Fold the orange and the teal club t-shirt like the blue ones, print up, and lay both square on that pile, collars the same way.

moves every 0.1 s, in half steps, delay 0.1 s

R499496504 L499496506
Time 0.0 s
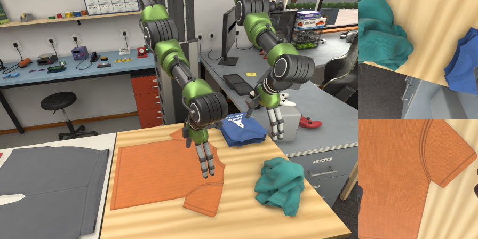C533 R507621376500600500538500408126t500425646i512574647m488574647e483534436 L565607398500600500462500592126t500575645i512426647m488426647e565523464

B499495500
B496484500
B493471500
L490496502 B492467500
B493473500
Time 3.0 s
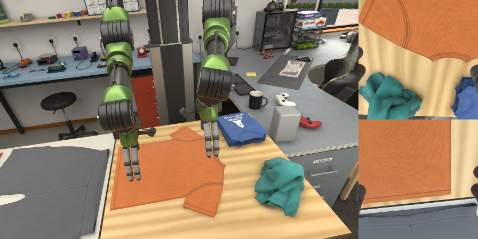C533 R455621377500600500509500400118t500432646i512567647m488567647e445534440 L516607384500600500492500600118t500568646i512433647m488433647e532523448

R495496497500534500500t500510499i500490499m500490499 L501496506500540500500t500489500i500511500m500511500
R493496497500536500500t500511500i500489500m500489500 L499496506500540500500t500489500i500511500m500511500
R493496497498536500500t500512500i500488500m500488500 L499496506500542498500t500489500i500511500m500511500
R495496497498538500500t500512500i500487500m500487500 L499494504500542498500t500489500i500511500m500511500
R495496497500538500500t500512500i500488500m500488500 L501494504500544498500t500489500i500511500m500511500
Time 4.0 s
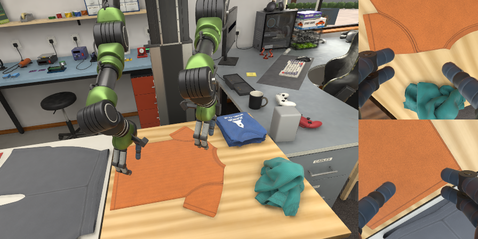C533 R453620374500600500457500410048t500467646i512532647m488532647e440533439 L516606383500600500550500587051t500535646i512467647m488467647e527522448

R493494497498542500500t500511497i500491498m500491498 L498494500500548500500t500492498i500506499m500506499
R493492497498542500500t500503500i500498500m500498500 L498494500500548500500t500497500i500503500m500503500
R493490497500542498500t500511497i500492498m500492498 L500492498500548498500t500493498i500505499m500505499
R491490496500542498500t500500501i500499501m500499501 L500492498500548498500t500486496i500511497m500511497
R493486496500542498500t500505499i500495499m500495499 L499490494498550500500t500497499i500503499m500503499
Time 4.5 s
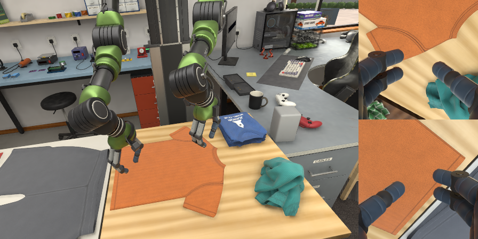C533 R451619373500600500432500427029t500478644i512523645m488523645e437537442 L515606383500600500576500565029t500523645i512477646m488477646e525525451

R493484497500542500500t500512497i500490498m500490498 L498490492498550500500t500504502i500498501m500498501
R491480498500544500500t500498501i500501501m500501501 L500490492500550500500
R491478496500544500500 L500488490500548500500
R491476498500544500500 L500488490500548500500t500502500
R493474496498542500500 L497490488500548500500
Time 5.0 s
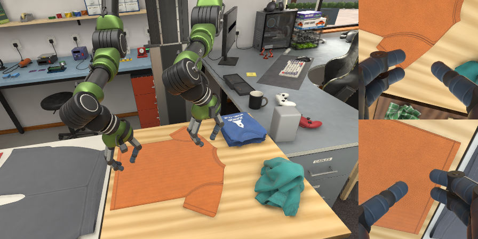C533 R449616371500600500413500450027t500478645i512522646m488522646e435540447 L515604380500600500594500535029t500524646i512477647m488477647e524529455

R491474498498542500500i500501500m500501500 L497490488498550500500
R491474496498544500500 L497488488498550500500
R491474496500544500500 L499488488498548500500
R493472496500544500500 L499488486500548498500
R493472496500542500500 L498490484500546498500
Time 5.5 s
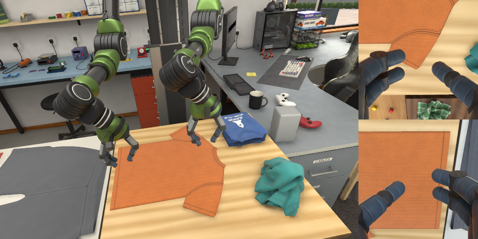C533 R447611370500600500402500479031t500476645i512524647m488524647e433545452 L514602377500600500600500501030t500525645i512477647m488477647e523533458

R491474496500542500500 L498490484500548498500
R490474494500542500500 L498490484500546500500
R491476496500544500500 L498488484498546500500
R491476496500542500500 L498488484498546500500
R491478496498542500500 L498488482498546500500
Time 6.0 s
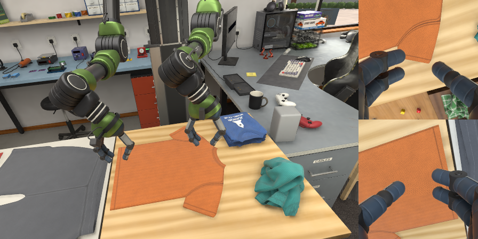C533 R445606368500600500400500510031t500476645i512524647m488524647e433547456 L513600373500600500595500468030t500525645i512477647m488477647e524535460

R490478494498542500500 L498490482500546500500
R493480496500542500500 L499490480500544500500
R492478494500542500500 L499488480500542500500
R492480494500540500500 L499488478498542500500
R492480494500540500500 L497488480498542500500
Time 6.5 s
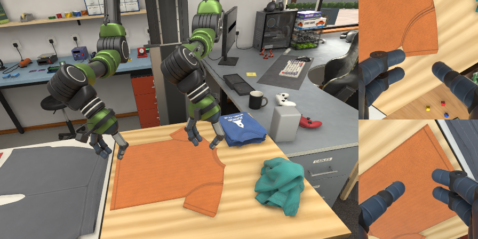C533 R443602367500600500408500538031t500476645i512524647m488524647e432549460 L512598369501600500580500440030t500525645i512477647m488477647e525536462

R492480494498540500500 L497488480498542500500
R490480494499538502500 L497488480500540502500
R492480494499538502500 L497488478500540500500
R493480496500536500500 L499488478500538500500
R492482494500536500500 L499488478498538500500
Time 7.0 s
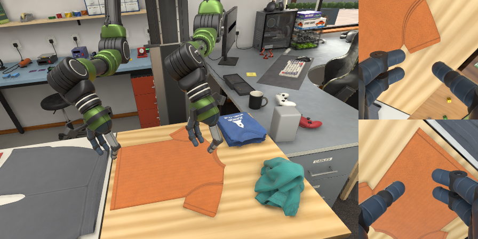C533 R441599365500600500422500562031t500476645i512524647m488524647e433551462 L512596364500600500560500420030t500525645i512477647m488477647e526536461

R493482496500536500500 L499488478498536500500
R492482494500536500500 L497488478500536502500
R493482496500534500500 L497488478500534500500
R493484496500532500500 L499488480500532500500
R493484496498532500500 L499490480498530500500
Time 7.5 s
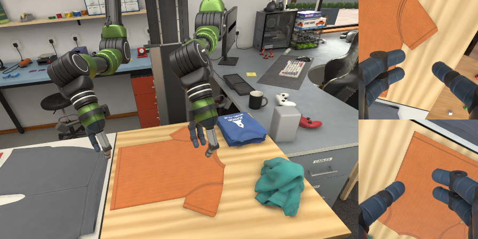C533 R439596363500600500440500580031t500476645i512524647m488524647e433551463 L511594359500600500537500407030t500525645i512477647m488477647e527534459

R493484496498530500500 L499490480498530500500
R493484496500530502500 L497490480500530502500
R495484495500526502500 L498490482500528500500
R497488497500520500500 L499492488
hold
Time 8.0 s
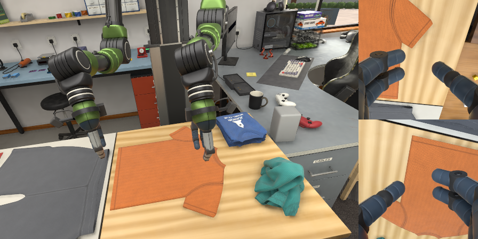C533 R437593362500600500457500590031t500476645i512524647m488524647e433551463 L510592354500600500517500401030t500525645i512477647m488477647e528531456

R500496502
hold
hold
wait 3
R503496503 L503496505
R503496505 L504496507
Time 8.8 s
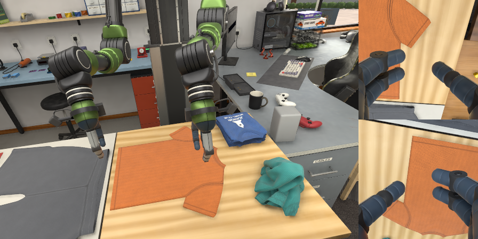C533 R437592362500600500460500592031t500476645i512524647m488524647e434551463 L510592353500600500515500401030t500525645i512477647m488477647e528531455

hold
hold
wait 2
R502500501 L500500502
R500508502e501508494 L500508502e501504494
R500520502e501520496 L501520504e501516494
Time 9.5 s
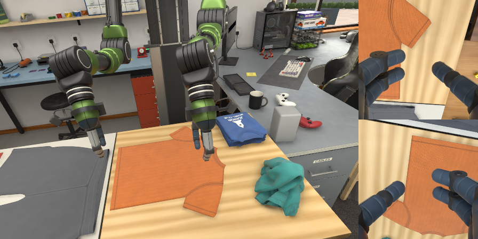C533 R437592362500600500460500592031t500476645i512524647m488524647e434551464 L510592354500600500515500401030t500525645i512477647m488477647e528531456

R501534504e501536496 L503534503e501534496
R503546503e501546496 L503546503e501544496
R502560501e501552496 L502558501e501548494
R502564501e501554496 L500564502e501550494
R500564502e501554496 L501564504e501550494
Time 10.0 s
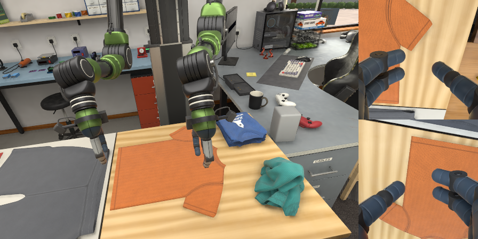C533 R437600362500600500460500592031t500476645i512524647m488524647e434558464 L510600354500600500515500401030t500525645i512477647m488477647e528538456

R501558504e501554496 L501560504e501550496
R501552504e501552496 L501552504e501550496
R501550504e501552496 L503550503e501550496
R502552501e501552496 L503552503e501550496
R502552501e501552496 L503552503e501550496
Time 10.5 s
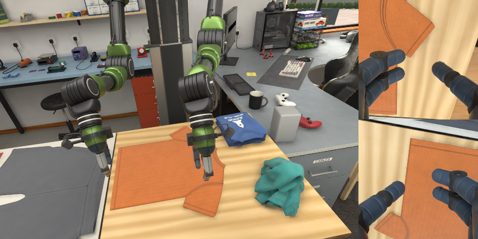C533 R437612362500600500460500592031t500476645i512524647m488524647e434570464 L510612354500600500515500401030t500525645i512477647m488477647e528550456

R502552501e501552496 L500554502e501548494
R500552502e501552496 L500552502e501548494
R500550502e501552496 L500550502e501550494
R500552502e501554496 L503552503e501552496
R501552504e501554496 L503552503e501552496
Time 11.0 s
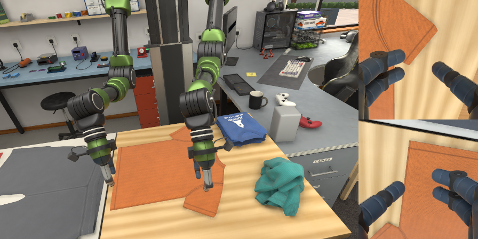C533 R437624362500600500460500592031t500476645i512524647m488524647e434581464 L510623354500600500515500401030t500525645i512477647m488477647e528561456

R503552503e501554496 L503554503e501552496
R503554503e501554496 L500554502e501550496
R502552501e501554496 L500552502e501550496
R500552502e501554496 L500550502e501552496
R500546502e501554494 L501546504e501554496
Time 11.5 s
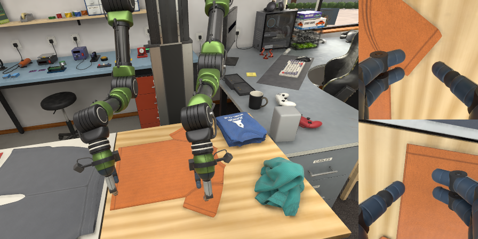C533 R437635362500600500460500592031t500476645i512524647m488524647e434592464 L510635354500600500515500401030t500525645i512477647m488477647e528572456

R500536502e501548494 L501536504e501548498
R500522502e501532494 L501524504e501532498
hold
hold
hold
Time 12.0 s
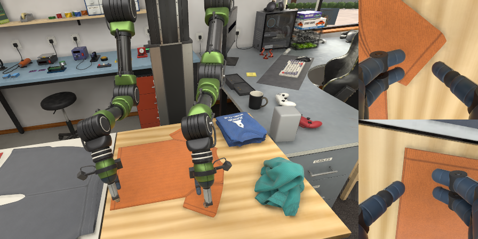C533 R437642362500600500460500592031t500476645i512524647m488524647e434601464 L510642354500600500515500401030t500525645i512477647m488477647e528581456

R501504504500500502500 L503504503500502502500
R500510502 L502508501502502501500
R500516502 L504516501
R500520502502500501500 L504520501502500501500
R499524502 L503524503502500501500
R499526502502500501500 L503524503
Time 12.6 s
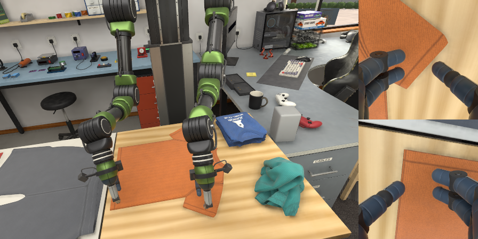C533 R437644362500600501460499592031t500476645i512524647m488524647e434601464 L510644354500600501514501401030t500525645i512477647m488477647e528580455

R499526502502500501500 L503524503502500500500
R499524502502500501500 L504524501502500500500
R499520502502500501500 L502520501
R499516502 L502516501502500501500
L503510503
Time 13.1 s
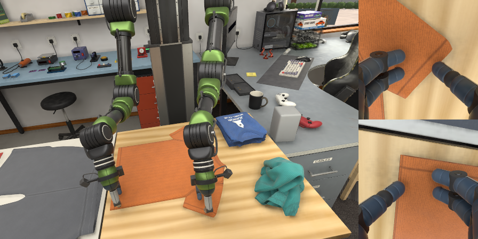C533 R436650362499600503460497592031t500476645i512524647m488524647e434601463 L511649354500600503514503401030t500525645i512477647m488477647e528578453

hold
hold
hold
R502500501 L501500504
R502502501 L500502502
R502504501
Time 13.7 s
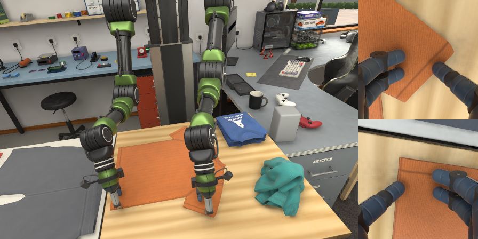C533 R436651362498600503460497592031t500476645i512524647m488524647e434601463 L511651354499600504514504401030t500525645i512477647m488477647e528578452

L500500502
hold
hold
R501500504 L503500503
L503502503
R500500502
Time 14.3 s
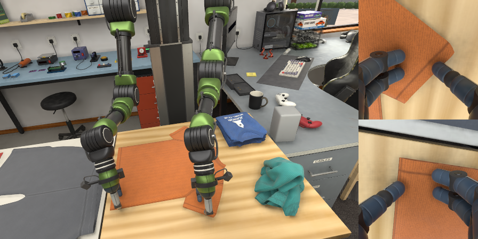C533 R436652362498600503460497592031t500476645i512524647m488524647e434601463 L511652354499600504514504401030t500525645i512477647m488477647e528577452

R500500502
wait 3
R500500502 L501500504
R500502502 L501502504
Lt500500501
hold
hold
R502502501t500499501 L501504504t500501500
R502504501 L501506504
hold
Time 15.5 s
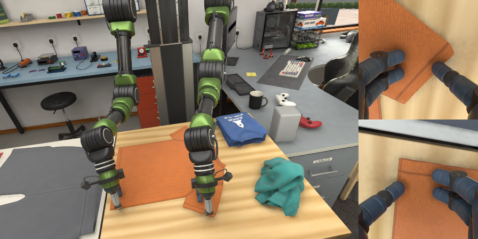C533 R436652362499600503460497592031t500476645i512524647m488524647e434601463 L511652354499600503514503401030t500524646i512477647m488477647e528577452

R500504502
Rt500498500
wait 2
R499502504t500504500i500495500m500495500 L501504506t500496501i500505500m500505500
R499502506 L500502510t500496500
R498502509i500495500m500495500 L501502512t500495500i500505500m500505500
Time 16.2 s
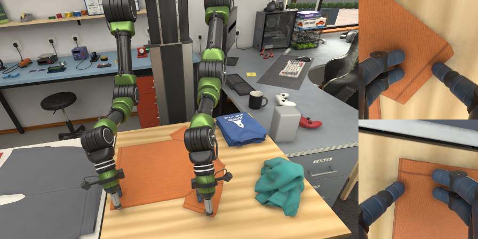C533 R436652362499600503460497592030t500476645i512523647m488523647e434601463 L511652353499600503514503401029t500524645i512477647m488477647e528577452

R498502511t500504500i500495500m500495500 L501502514t500495500i500505500m500505500
R498502511t500504500i500495500m500495500 L501502512t500495500i500505500m500505500
R498502511i500495500m500495500 L501502512t500496500i500505500m500505500
R498502511t500504500i500495500m500495500 L499502513t500495500i500505500m500506500
R496502511t500504500i500495500m500495500 L499502513t500496500i500505500m500506500
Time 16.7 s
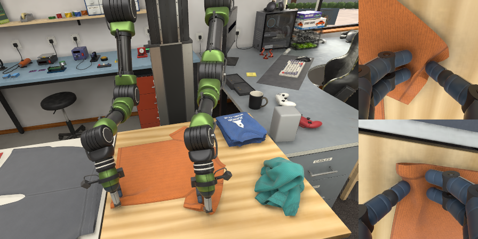C533 R436652363498600503460497592016t500483645i512516647m488516647e434602464 L511652355499600503514503401014t500516645i512485647m488485647e528579454

R496502511i500495500m500495500 L499502513t500496501i500506500m500506500
Rt500504500i500495500m500495500 L501502512t500496501i500506500m500506500
R497502507t500504500i500495500m500495500 Lt500496501i500506500m500506500
Ri500495500m500495500 Lt500494500i500506500m500506500
Rt500504500i500495500m500495500 Lt500494499i500506499m500506499
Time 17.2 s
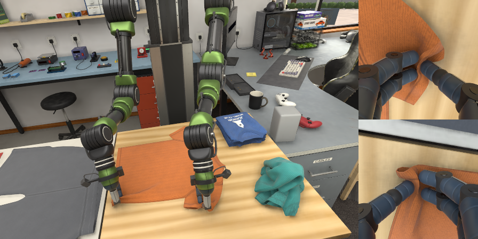C533 R435652365498600503460497592005t500488645i512509647m488509647e433602466 L510652357499600503514503401000t500510646i512493647m488493647e528581455

Rt500504500i500495500m500495500 Lt500494499i500506499m500506499
Rt500504500i500495500m500495500 Lt500494498i500505498m500506498
Rt500503500i500494500m500494500 Lt500484492i500513494m500513494
Rt500510495i500492496m500491496 Lt500475485i500520489m500521489
Rt500521489i500484491m500483491 Lt500473483i500523487m500523487
Rt500529483i500478487m500477487
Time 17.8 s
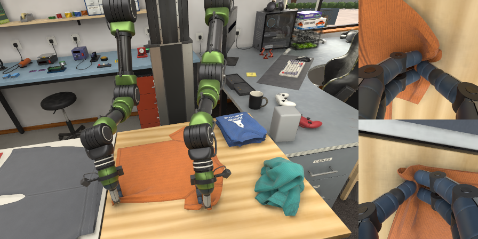C533 R435652365498600503460497592000t500489646i512504647m488505648e433602466 L510652357499600503514504401000t500507645i512496647m488497647e528581455

Rm500478488 Li500522488
Rt500526485
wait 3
R503498503 L501494506
R503492505 L502486508
R504484507 L500474510
R502478510i500480489 L499464513
R500474510 L499458515
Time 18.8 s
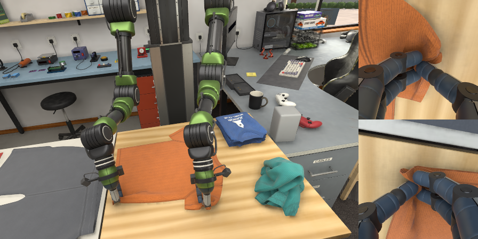C533 R435652365499600503460497592000t500491645i512503646m488504647e433603466 L510651358499600504514504401000t500506645i512496647m488497647e529582457

R500476510498500500500 L500460516498500499500
R498480511 L500464516
R498484511496500499500 L499468515496500499500
R498488511 L499474515496500499500
R500492510495500497500 L499480513
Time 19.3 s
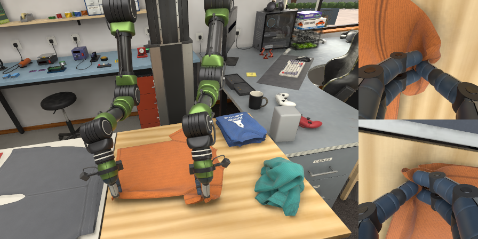C533 R435647367498600502460498592000t500491645i512503646m488504647e433603468 L510643360500600502514502401000t500506645i512496647m488497647e529586461

R502494508498500499500
L501494506498500500500
hold
hold
hold
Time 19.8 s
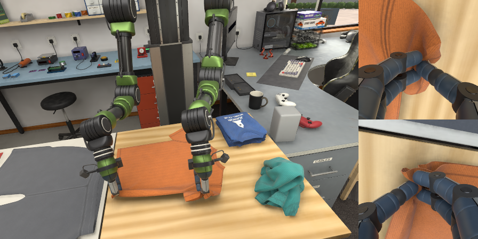C533 R435646368500600500460500592000t500491645i512503646m488504647e433604470 L510641361500600500514500401000t500506645i512496647m488497647e529588463

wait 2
L499492506
R501496504 L500486510
R499494506 L499480515
R500492508 L500478518
R500492508 L499474521
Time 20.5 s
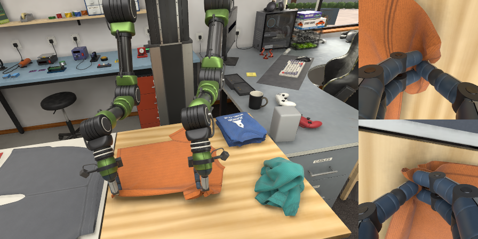C533 R435646368500600500460500592000t500491645i512503646m488504647e433604470 L510639363500600500515500401000t500506645i512496647m488497647e529589464

R500492508 L498472525
R500492510 L496468528
R500492510 L497468531
R501492512 L498472535
R499492513 L497474540
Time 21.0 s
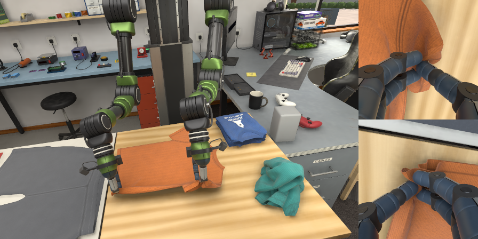C533 R434645370500600500460500592000t500491645i512503646m488504647e433605471 L509633368500600500514500401000t500506645i512496647m488497647e529592467

R499494515 L496476544
R499494515 L495480548
R500494516 L493482551
R500494516 L494484555
R500494516 L493486557
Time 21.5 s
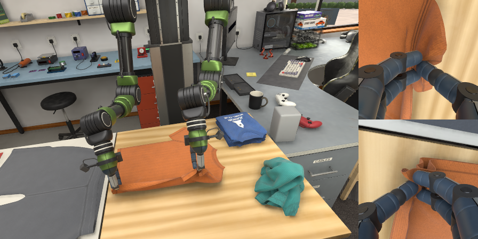C533 R434644372500600500460500592000t500491645i512503646m488504647e433605473 L508629376500600500514500401000t500506645i512496647m488497647e530596473

R498496517 L493490559
R498498519 L492496561
R498500519 L492502563
R499500521 L492510563
R499502521 L492516563
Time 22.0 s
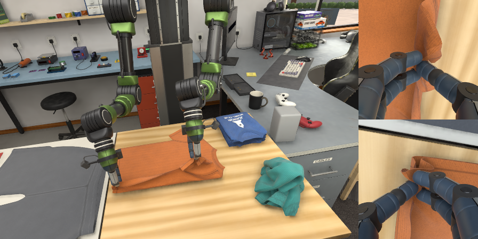C533 R434644375500600500460500592000t500491645i512503646m488504647e433606476 L506628388500600500515500401000t500506645i512496647m488497647e530601482

R499502521 L494522561
R498502519 L495524559
R498504517 L494528555
R498506517 L493528549
R500506516 L494530545
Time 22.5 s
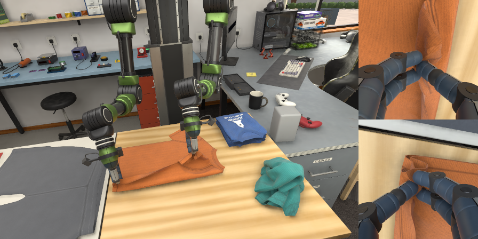C533 R433644379500600500460500592000t500491645i512503646m488504647e433607479 L504633400500600500515500401000t500506645i512496647m488497647e532605492

R500506516 L495532540
R499506515 L496536536
R499506515 L497536531
R499506513 L499534529
R499506513 L500530525
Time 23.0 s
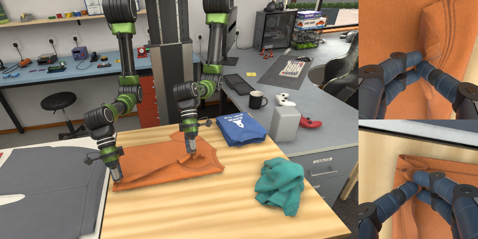C533 R433646382500600500460500592000t500491645i512503646m488504647e433608482 L503640407500600500514500401000t500506645i512496647m488497647e535608500

R498506511 L499526521
R500504508 L498522517
R499502506
L500508508
hold
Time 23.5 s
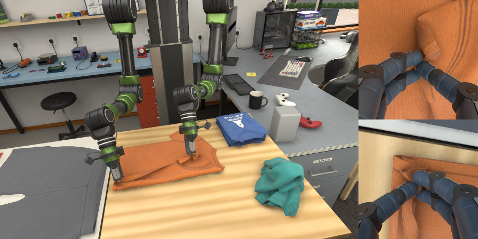C533 R432647383500600500460500592000t500491645i512503646m488504647e434609484 L503645411500600500515500401000t500506645i512496647m488497647e536609504

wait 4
L500498500
hold
hold
hold
R501498498 L502492491
R503496493 L504484481
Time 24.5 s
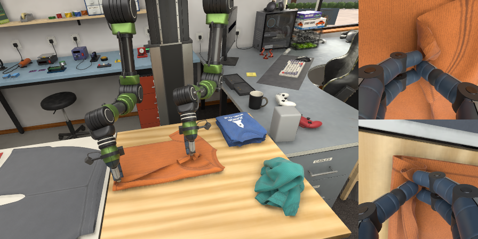C533 R432647383500600500460500592000t500491645i512503646m488504647e434609484 L503645411500600500514500401000t500506645i512496647m488497647e536609504

R503494487 L507476468
R504494483 L507472461
R504492481 L508470455
R504492481 L510468453
R505492478 L509464449
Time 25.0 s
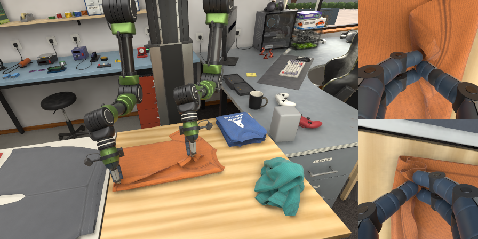C533 R433647381499600500460500592000t500491645i512503646m488504647e433608481 L503641404500600500514500401000t500506645i512496647m488497647e534608498

R505494476 L510464444
R505494476 L509464442
R505494476 L511466440
R505494476 L509468442
R505494476 L510470444
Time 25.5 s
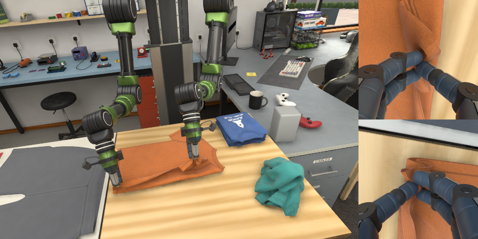C533 R433646376499600500460499592000t500491645i512503646m488504647e433607476 L505634393500600500514500401000t500506645i512496647m488497647e532604488

R505496478 L509472449
R506496480 L509474451
R505498485 L508478457
R503498487 L508482463
R503496493 L505490485
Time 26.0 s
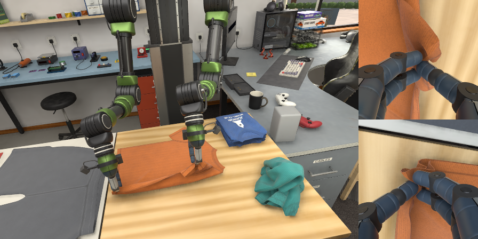C533 R434645371500600500460499592000t500491645i512503646m488504647e433605472 L507629382500600500514500401000t500506645i512496647m488497647e530599478

R500498502 L501498504
R500500508 L499504521
R501500512 L496508528
R501502512 L497510531
R499502513 L497512533
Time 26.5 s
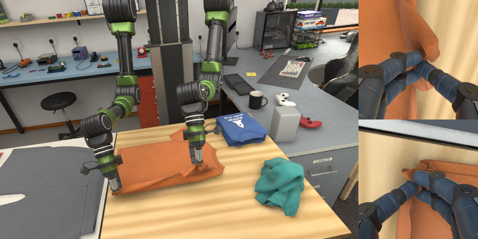C533 R434646371500600500460500592000t500491645i512503646m488504647e433605472 L507629381500600500514500401000t500506645i512496647m488497647e530598478

R499502515 L496514536
R499502515 L496516538
R500502516 L495518540
R500504516 L497520542
R500504516 L495522540
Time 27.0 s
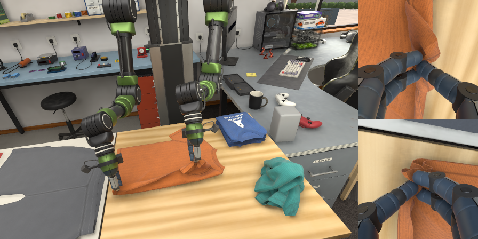C533 R434646373500600500460500592000t500491645i512503646m488504647e433606474 L506632388500600500515500401000t500506645i512496647m488497647e531602484

R500504516 L495524540
R497504515 L495524538
R498504517 L496526538
R498504517 L496526538
R500504516 L496528538
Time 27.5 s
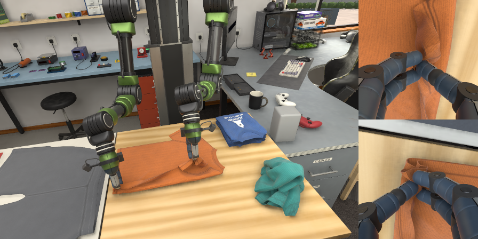C533 R433648376500600500460500592000t500491645i512503646m488504647e433607477 L505637396500600500515500401000t500506645i512496647m488497647e532605491

R499504515 L496528536
R499504515 L498528535
R499504515 L497528531
R499504513 L497526530
R499504513 L496524528
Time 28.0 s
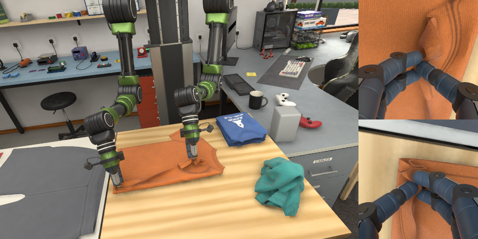C533 R433649379500600500460500592000t500491645i512503646m488504647e433608480 L504643403500600500514500401000t500506645i512496647m488497647e534607498

R498504511 L498522525
R498504511 L499520523
R500502508 L500520518
L499512513
L500506508
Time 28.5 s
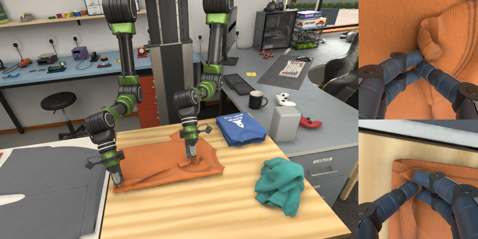C533 R433650381500600500460500592000t500491645i512503646m488504647e433608482 L503647407500600500514500401000t500506645i512496647m488497647e535609502

R501498504
hold
hold
hold
R501500504 L500500508
R499500506 L499502515
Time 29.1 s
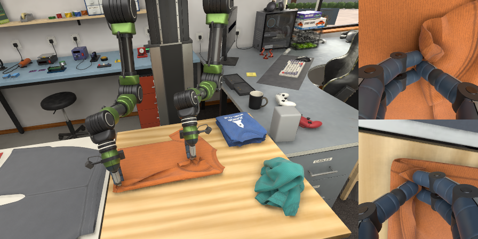C533 R433650381500600500460500592000t500491645i512503646m488504647e433608482 L503648408500600500514500401000t500506645i512496647m488497647e536609503

R500500508 L497504523
R498500511 L498506527
L498506527
R500500508 L497504523
L500504516
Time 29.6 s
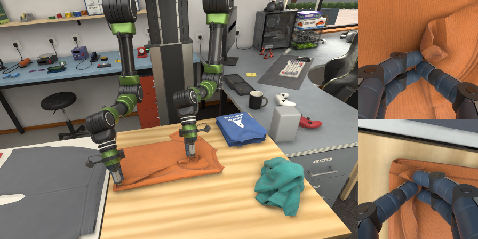C533 R433650382500600500460500592000t500491645i512503646m488504647e433609483 L502649413500600500514500401000t500506645i512496647m488497647e537609506

R501500504
L501500504
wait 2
R499498506t500522487i500483491m500482490 L499498506t500478487i500518490m500518490
R500498508t500508495i500498497m500497496 L500498508t500493495i500504496m500503496
R498498511t500491500i500515500m500513499 L501500512t500512500i500487499m500487499
